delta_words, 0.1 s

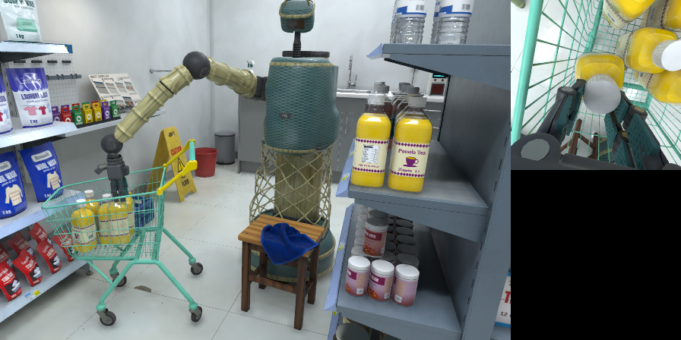R -570 582 1469, 7 100 1, -8 0 100, 39. Base. Camera 1195, 1 29 96, 100 -2 0

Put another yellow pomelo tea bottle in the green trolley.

R down 28 tipleft 1 close 9
